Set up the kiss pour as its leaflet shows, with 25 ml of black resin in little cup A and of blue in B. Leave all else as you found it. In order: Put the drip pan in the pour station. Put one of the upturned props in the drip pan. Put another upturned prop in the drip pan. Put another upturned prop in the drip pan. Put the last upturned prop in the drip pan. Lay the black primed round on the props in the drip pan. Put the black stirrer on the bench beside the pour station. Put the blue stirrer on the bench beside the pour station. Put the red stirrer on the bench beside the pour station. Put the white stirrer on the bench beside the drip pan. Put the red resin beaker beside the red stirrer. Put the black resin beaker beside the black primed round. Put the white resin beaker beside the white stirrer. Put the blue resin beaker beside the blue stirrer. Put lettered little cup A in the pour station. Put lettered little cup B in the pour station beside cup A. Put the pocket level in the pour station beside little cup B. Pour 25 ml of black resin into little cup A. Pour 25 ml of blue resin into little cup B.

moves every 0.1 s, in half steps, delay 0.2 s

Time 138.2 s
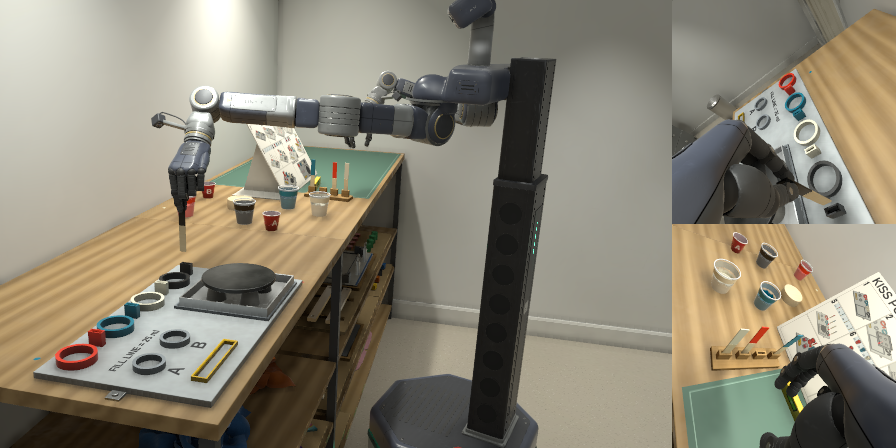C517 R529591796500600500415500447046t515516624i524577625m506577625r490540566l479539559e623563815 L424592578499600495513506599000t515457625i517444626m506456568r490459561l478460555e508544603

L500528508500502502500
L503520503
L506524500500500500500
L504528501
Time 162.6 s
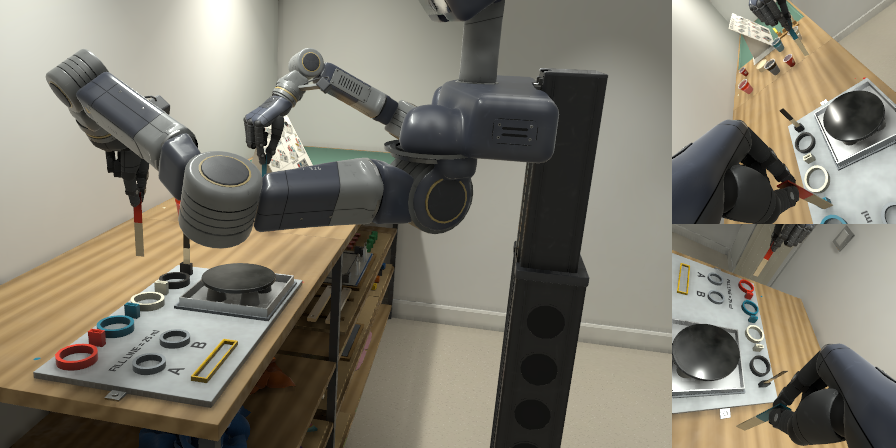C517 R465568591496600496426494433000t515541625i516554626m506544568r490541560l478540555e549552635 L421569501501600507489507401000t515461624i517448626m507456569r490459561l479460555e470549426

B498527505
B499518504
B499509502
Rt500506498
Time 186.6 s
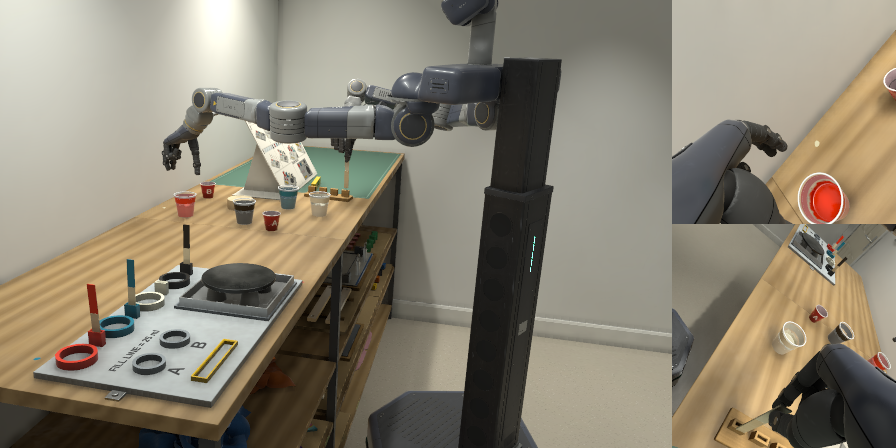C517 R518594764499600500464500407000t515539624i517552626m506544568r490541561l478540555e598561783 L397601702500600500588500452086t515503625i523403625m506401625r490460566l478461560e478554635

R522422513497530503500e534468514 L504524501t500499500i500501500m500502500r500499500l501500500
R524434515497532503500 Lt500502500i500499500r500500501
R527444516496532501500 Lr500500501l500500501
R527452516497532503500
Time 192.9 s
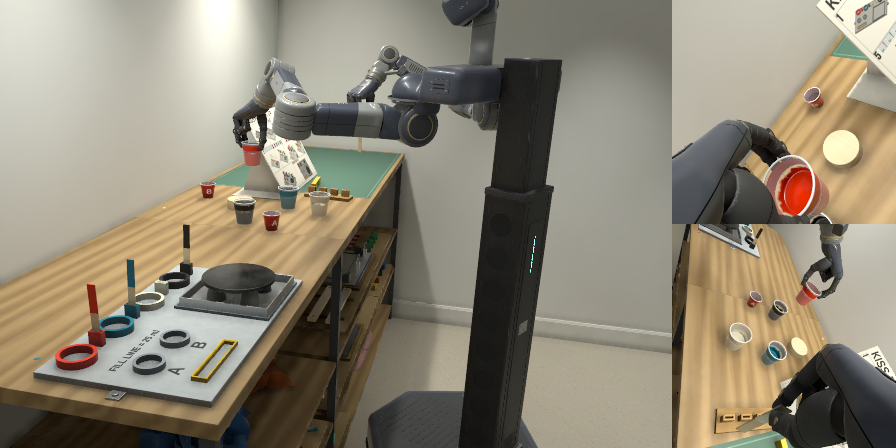C517 R528569772496600496425494434000t515539624i517552626m506544568r490541561l478540555e617552788 L446579703500600500581500441050t515488624i523422625m506423625r490458556l478459551e482546612

B484533535
B479542545
B478545548
B480541543
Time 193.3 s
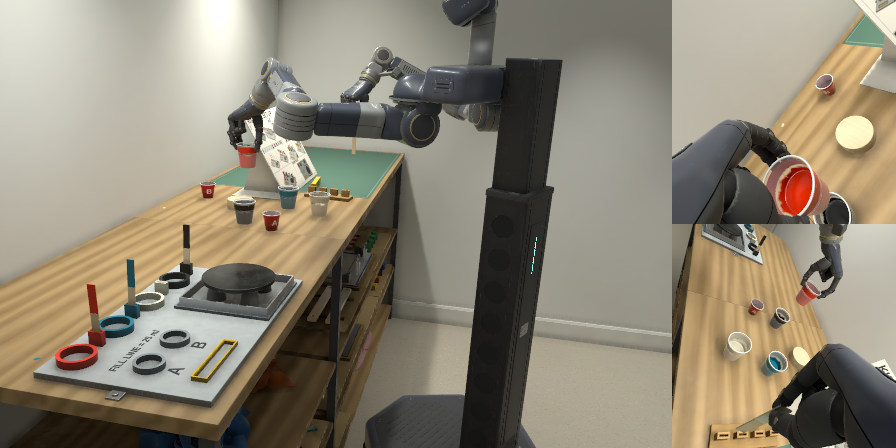C517 R520569762495600495428493430000t515539624i517552626m506544568r490541561l478540555e607552780 L443579689500600498584499445050t515488624i523422625m506423625r490458556l478459551e483546597

B485530531
B493514516
B498507509
B497515517
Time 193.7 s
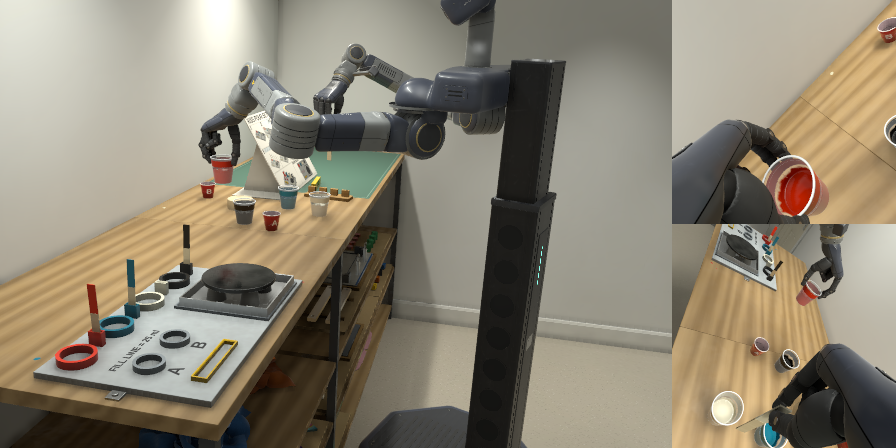C517 R501568725497600497439495421000t515539624i517552626m506544568r490541561l478540555e586552760 L434580643500600501590500457050t515488624i523422625m506423625r490458556l478459551e487546562

B492531532
L495502472504498499500 B488543544
L495502464 B487549549
B488546546
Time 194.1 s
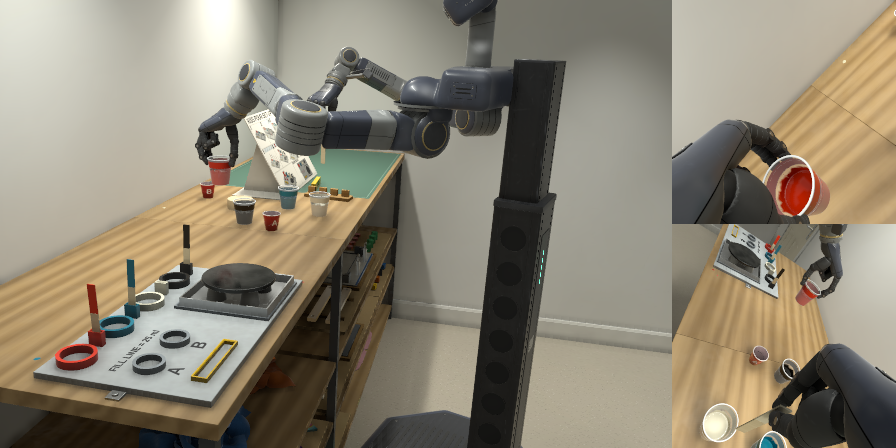C517 R496570721496600494442493419000t515539624i517552626m506544568r490541561l478540555e577552753 L433579635500600498592499462050t515488624i523422625m506423625r490458556l478459551e488546550

B491536536
B494521521
B498509510
B500511512
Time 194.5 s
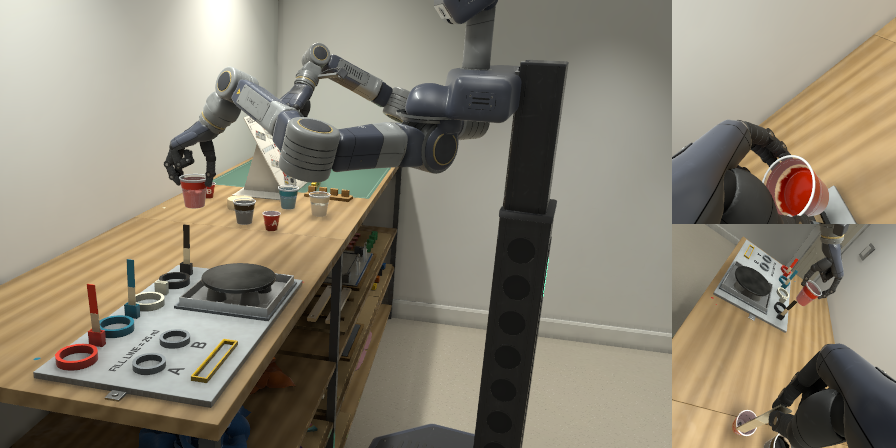C517 R479568679498600496455496411000t515539624i517552626m506544568r490541561l478540555e556552730 L428580586501600501597500475050t515488624i523422625m506423625r490458556l478459551e496547516

B499524525
B498539538
B497547545
B497548546
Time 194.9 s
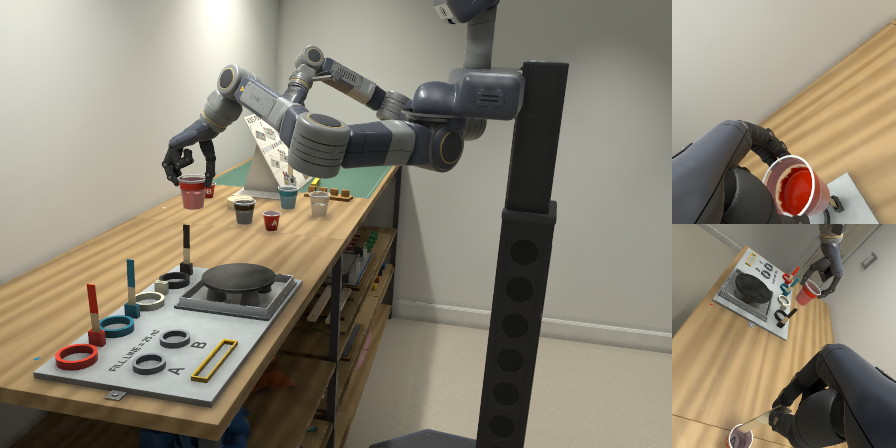C517 R473569670497600493460493409000t515539624i517552626m506544568r490541561l478540555e543552715 L428579573500600499598500481050t515488624i523422625m506423625r490458556l478459551e500547498

B497542540
B498529528
B499513513
B501508509
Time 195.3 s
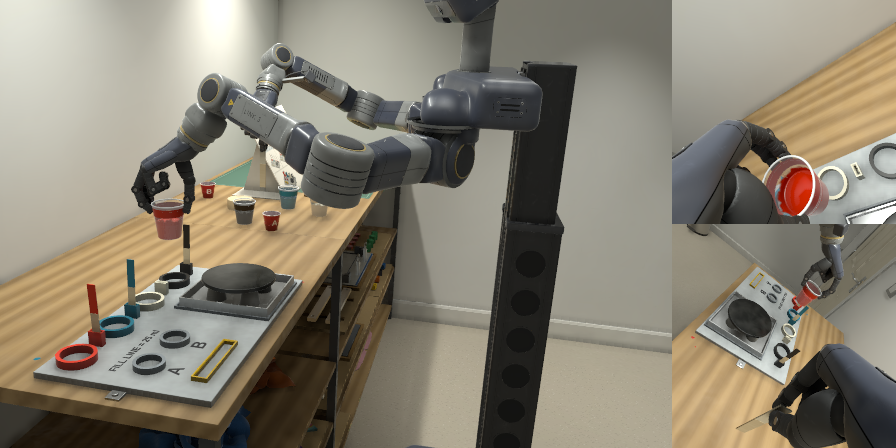C517 R460568629499600496473495404000t515539624i517552626m506544568r490541561l478540555e525552692 L428580527500600501600500495050t515488624i523422625m506423625r490458556l478459551e509546470

B503517518
B505533532
Lt502488499i500506500r500499500 B506544542
B506549546
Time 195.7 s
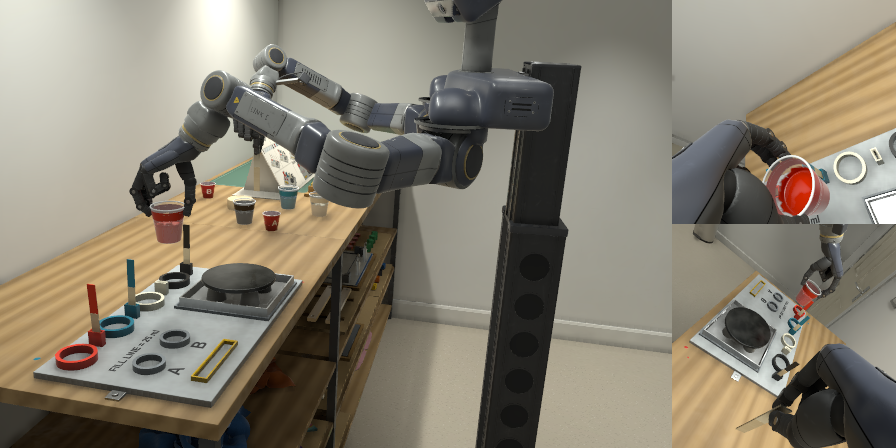C517 R457569623498600493477493403000t515539624i517552626m506544568r490541561l478540555e516552680 L430578520500600499600500499050t515488624i523422625m506423625r490458556l478459551e513546459

B506546543
B505535534
B503519519
hold
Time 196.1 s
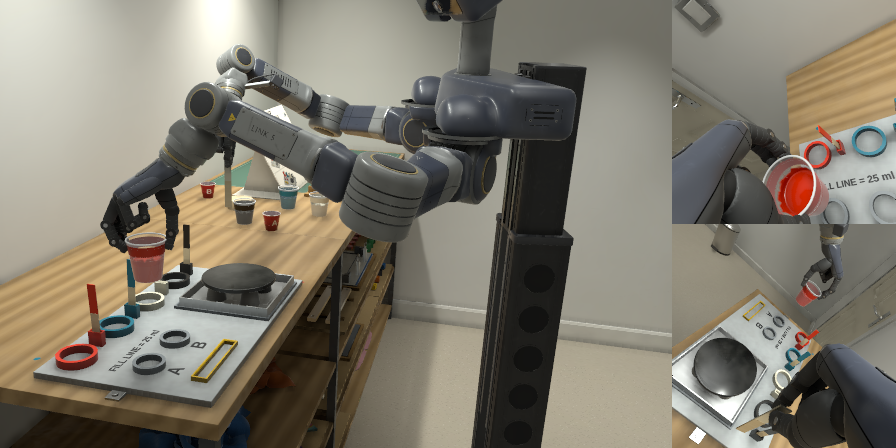C517 R446569583499600495489495401000t515539624i517552626m506544568r490541561l478540555e501552657 L432581478500600501599499512050t516488624i524422626m506423625r490457556l478459551e521547437

hold
hold
hold
hold
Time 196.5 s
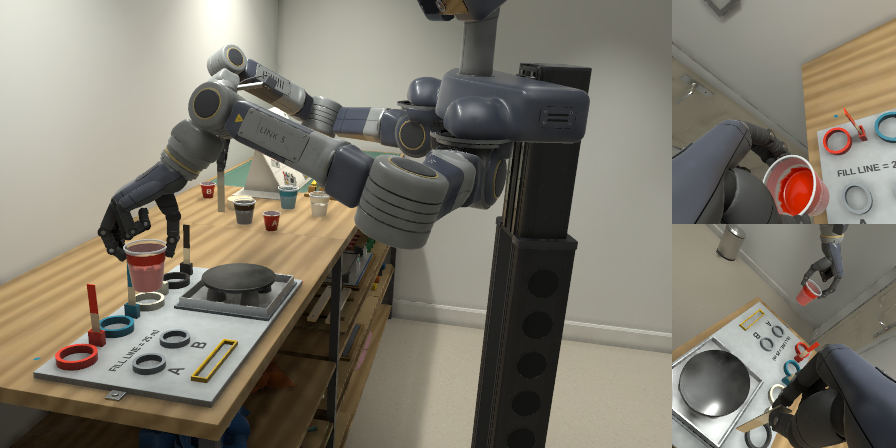C517 R445569578499600494492494400000t515539624i517552626m506544568r490541561l478540555e498552651 L435579472500600500599500514050t516488624i524422626m506423625r490457556l478459551e524546430

Lt500488499
hold
hold
hold
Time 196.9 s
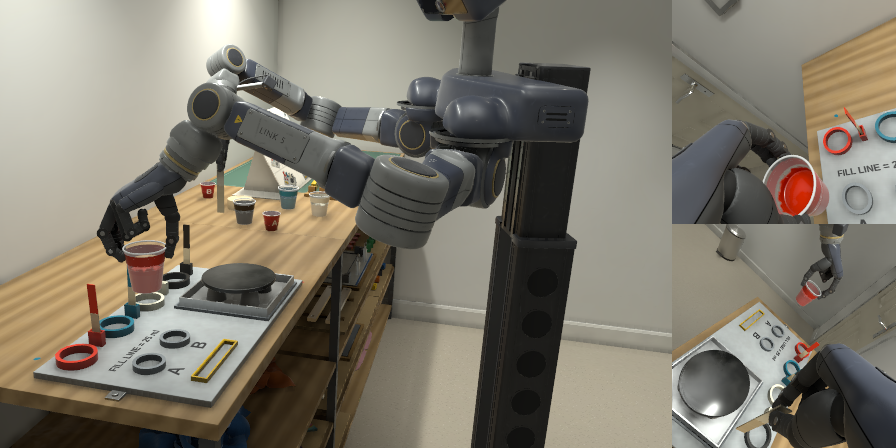C517 R445569576499600495492494400000t515539624i517552626m506544568r490541561l478540555e497552650 L435580470500600500599500515050t516488624i524422626m506423625r490457556l478459551e524547430

hold
R485510483500502500500 L479498507
R468522465500506500500 L452498516
R451530451500510500500 L428500524500498500500
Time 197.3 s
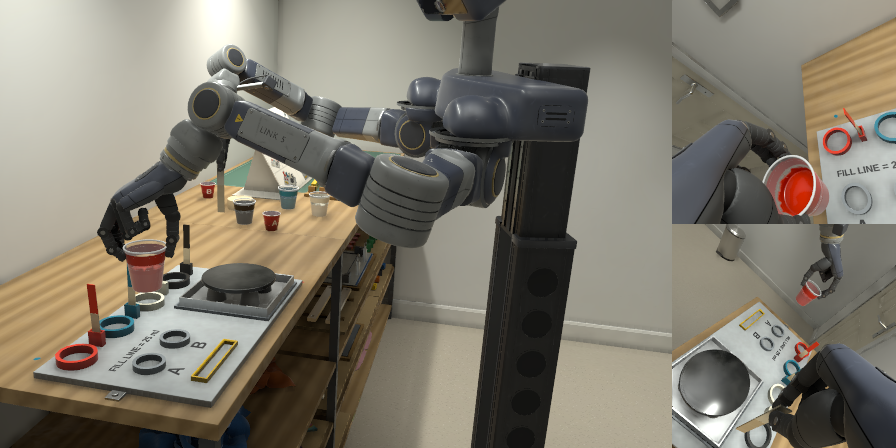C517 R445569577499600494492494400000t515539624i517552626m506544568r490541561l478540555e498552650 L435579471500600500599500515050t516488624i524422626m506423625r490457556l478459551e524547430

R438532443500514500500 L415500531e430490550
R437534437500516500500 L412500534502498500500
R439534437499518502500e469500442 L415498531
R442542440499520502500e473504443 L428498526500498502500
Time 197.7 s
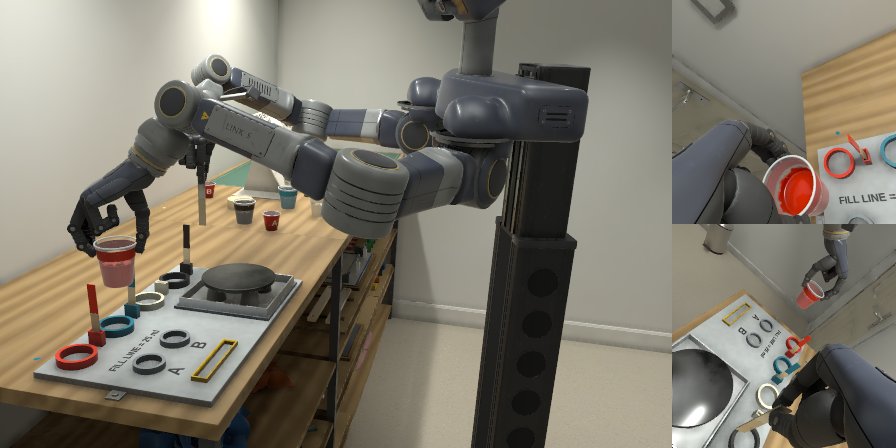C517 R435575567500600495485495401000t515539624i517552626m506544568r490541561l478540555e491553641 L420580476501600500599499515050t516488624i524422626m506423625r490457556l478459551e512545438

R448548447498520500500e475512442 L448496521
R466552463499516502500e484522461 L472496513
R483550480500510502500e495526479
R494530493e500514492
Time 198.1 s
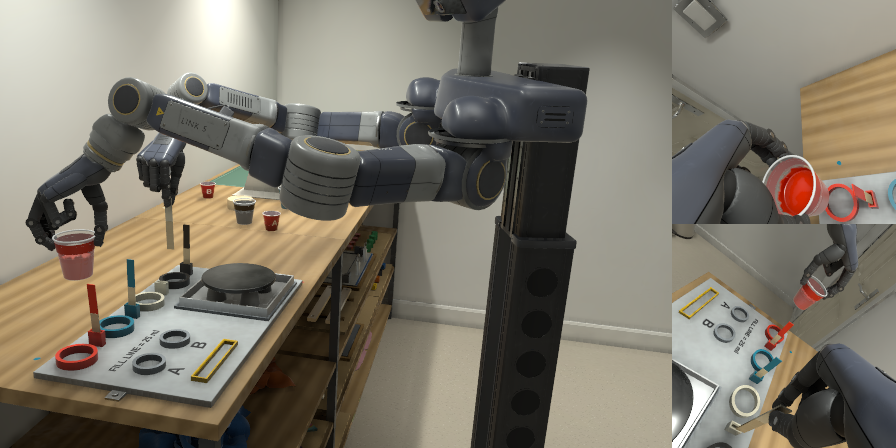C517 R420586552499600494470494405000t515539624i517552626m506544568r490541561l478540555e485555627 L403579482501600501599499516050t516488624i524422626m506423625r490457556l478459551e498544452

R502508500499502502500
hold
L502498501
Rt502506499i501496499
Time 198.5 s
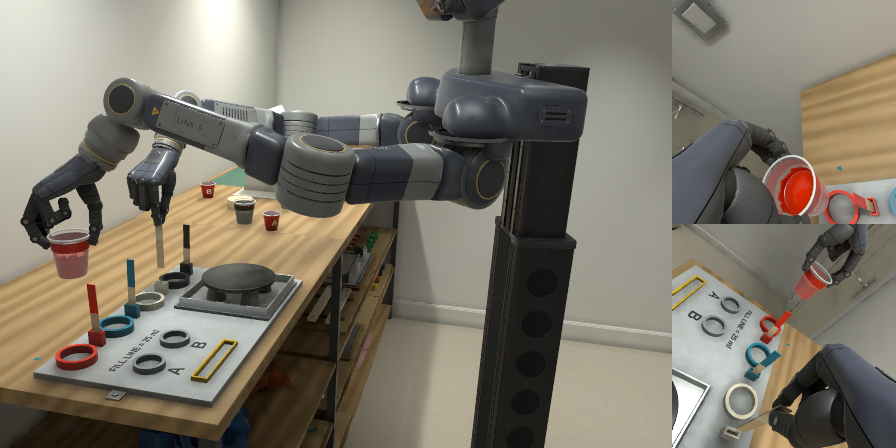C517 R419591551498600494467494406000t515539624i517552626m506544568r490541561l478540555e485557627 L402579482500600501599499516050t516488624i524422626m506423625r490457556l478459551e499544452

hold
L502498500
R502498501 L502498500
hold
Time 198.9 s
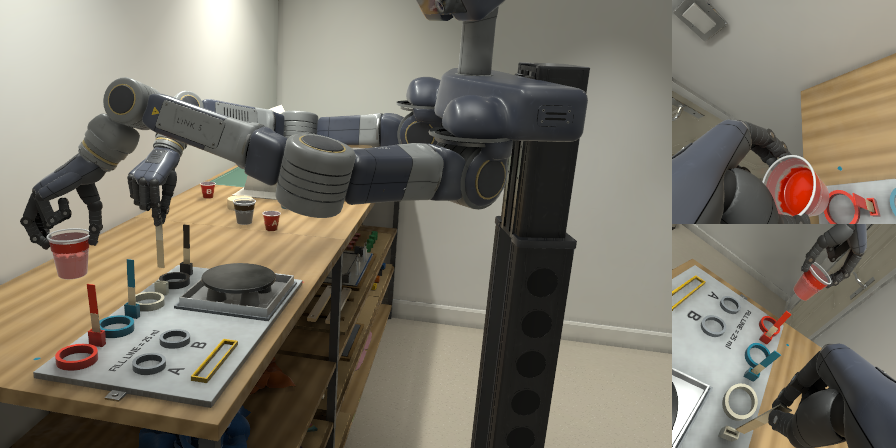C517 R419591551498600494467494406000t516540625i517553626m506544568r490541561l478540555e485557627 L402580482500600501599500516050t516488624i524422626m506423625r490457556l478459551e498544452

hold
R503514497
R503530495
R503528497
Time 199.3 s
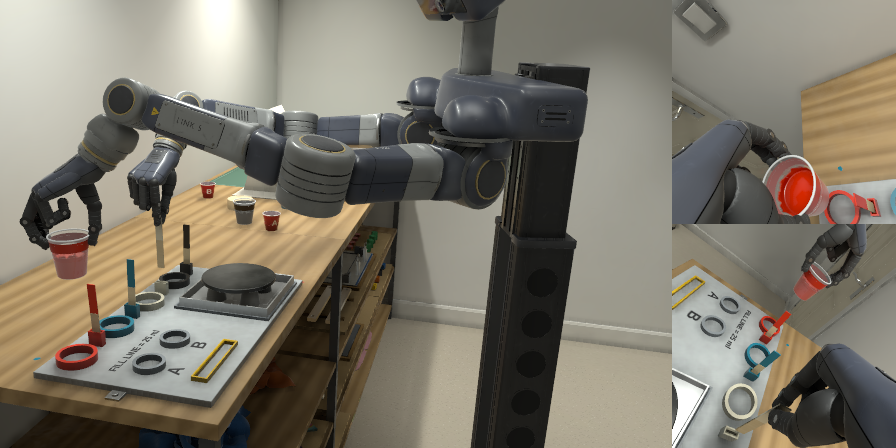C517 R418592551498600494467493406000t516540625i517553626m506544568r490541561l478540555e485557627 L402580482500600501599500516050t516488624i524422626m506423625r490457556l478459551e498544452

R502520500
R502524500
R504530501
R504520501
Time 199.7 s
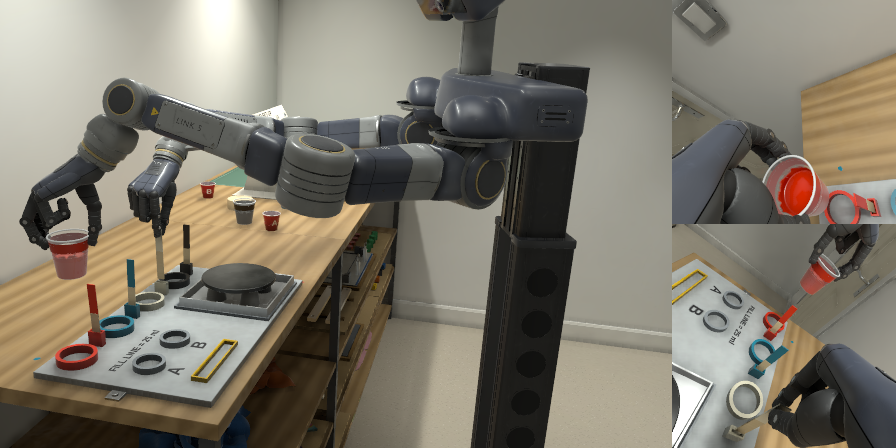C517 R418598550498600494467494406000t516540625i517553626m506544568r490541561l478540555e485560626 L402580482500600501599500516050t516488624i524422626m506423625r490457556l478459551e498544452

R502506501
hold
hold
hold
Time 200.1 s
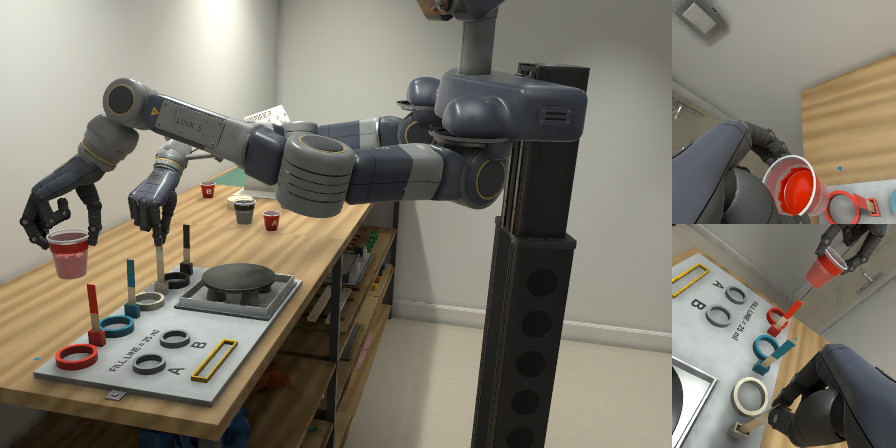C517 R419601550498600494467493406000t516540625i517553626m506544568r490541561l478540555e485563626 L402580482500600501599500516050t516488624i524422626m506423625r490457556l478459551e498544452

hold
R503514505498500499500
R502528508494500500500
R502522508
R503506503
hold
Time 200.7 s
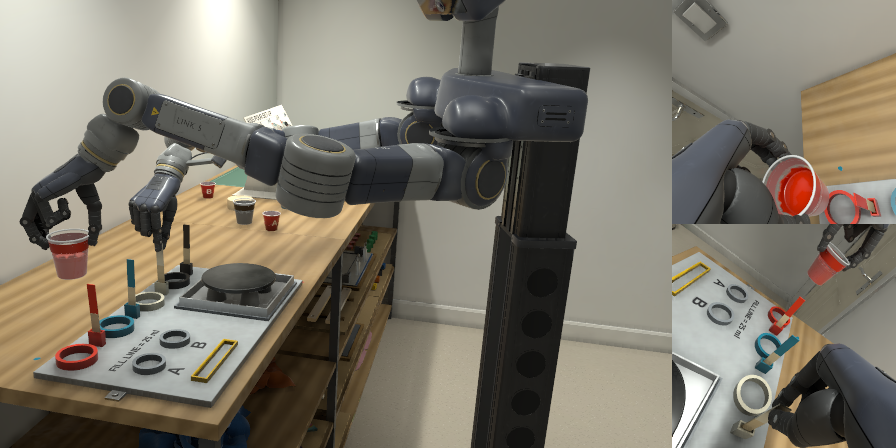C517 R418605550498600491467491406000t516540625i517553626m506544568r490541561l478540555e486567627 L402580482500600501599500516050t516488624i524422626m506423625r490457556l478459551e498544452

hold
hold
Rt500503499 L502520500
Rt500501500i500498500 L502544500
Rt500499500i500501500 L503566495t499488499i500506499
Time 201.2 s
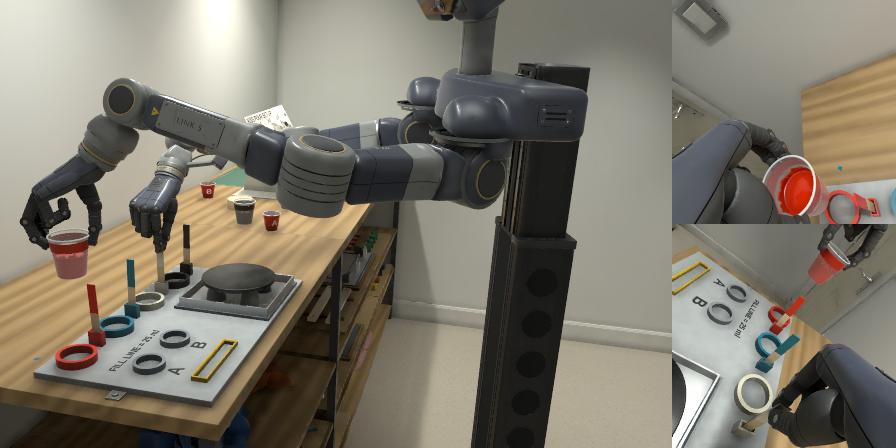C517 R419605550498600491467491406000t516540625i517553626m506544568r490541561l478540555e486567627 L402581482500600501599500516050t516488624i524422626m506423625r490457556l478459551e498545452

R502494501t500498500i500502500 L503578495500498500500e503536495
R503470503500502500500t500497499i499505500e494478500 L501586496
R505444511500508500500t500497500i499507501 L501582498500500500500
R511442543502520500500t500490499i498514499m500500503r500500502l500500502 L504568499
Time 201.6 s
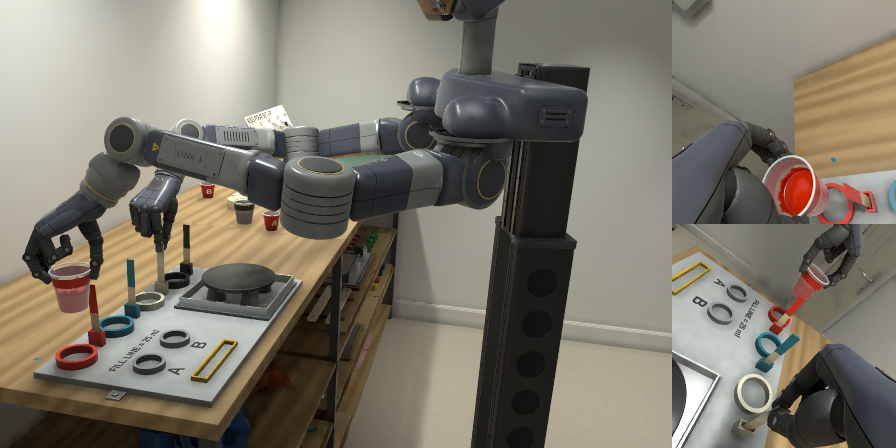C517 R419603551498600491467491406000t515537625i517552626m506544568r490541561l478540555e486565628 L402598481500600501598499517050t514488624i524422626m506423625r490457556l478459551e499553450

R517458576502530500500t500491500i498514499m500500504 L504550501
R521474600502534500500t500495500i499509499m500500505r500499503e541486581 L505526503t502488499
R521482608502532500500m500500502r500500502l500500502e549488581
R521488610501528498500i500500501m500500502r500500502e551492572
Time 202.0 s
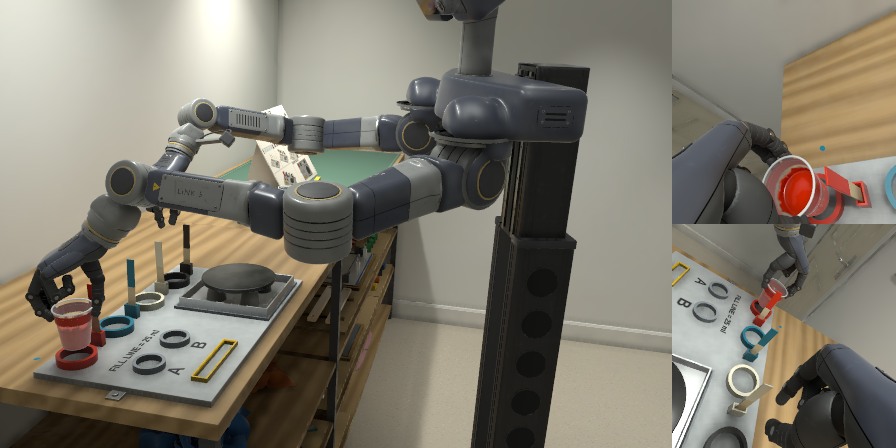C517 R421594565497600493449493415011t515528624i515564625m506544572r490540563l478540557e492560642 L402610480501600501599499517050t514488624i524423626m506423625r490457556l478459551e500560450

R521492608501526498500i500499500r500500502e550496562
R521494608503526497500e556498558
R521496608504526499500m500500501l501499501e556500552
R521496608502524500500e557498548
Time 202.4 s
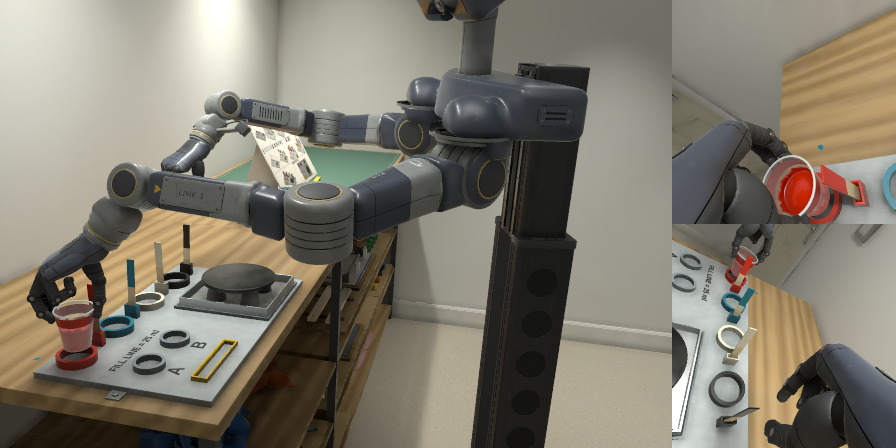C517 R425592586497600495434494426010t515529625i515565626m506544574r491540565l478540558e501559654 L402610480501600501599499517050t515488624i524422626m506423625r490457556l478459551e500560450

R521496608501524498500
R521498610501524498500
R521498608501522498500e553502530
R521498608501520498500e552500526
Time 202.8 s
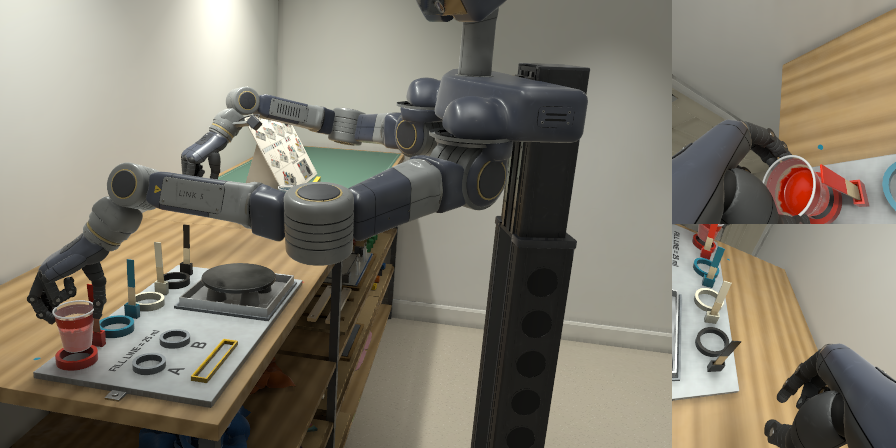C517 R429591610497600497420496440010t515529625i515564626m506543574r491540566l479539559e515559665 L402610481501600501599499517050t515488624i524422626m506423625r490457556l478459551e500560450

R521498608501520498500e549496523
R521498608502520500500 L502500500
R520498606504520499500
R520500606501520498500
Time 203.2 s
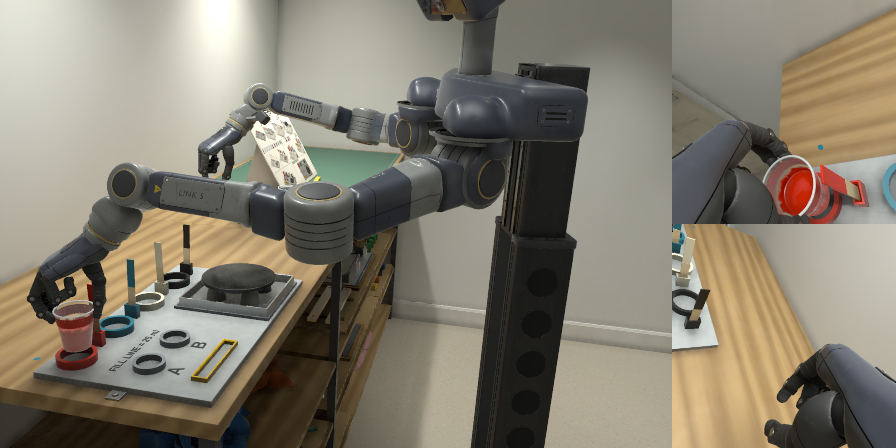C517 R433591635498600498412497453010t515529625i515564626m506543574r491540566l479539559e527559671 L402610481501600501599499517050t515488624i524422626m506423625r490457556l478459551e500560450

R523500608501520498500e529498509
R521500608502518500500e529490509
R521500608502516500500
R521498608501516498500
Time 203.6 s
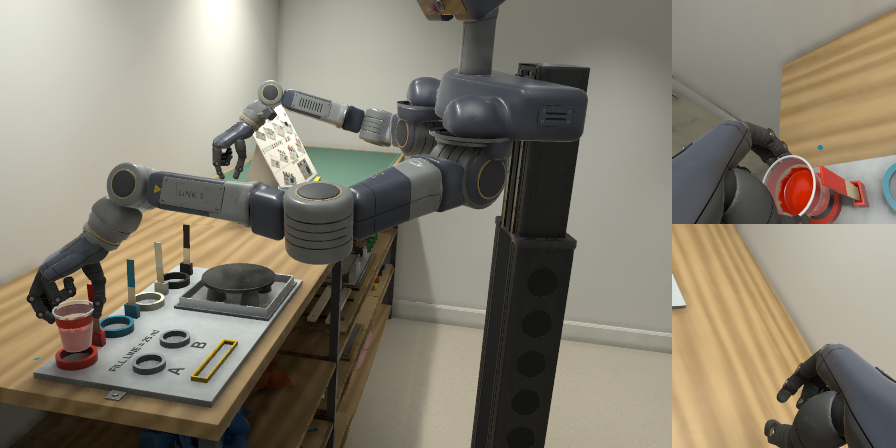C517 R438591659499600499406499467010t515529625i515564626m506543574r491540566l479539559e536560674 L402610481501600501599499517050t515488624i524422626m506423625r490457556l478459551e500560450

R522498604501516498500 Lt502488499i499506499
R518498590502512500500e502490501
R515498570502510500500
R509498537
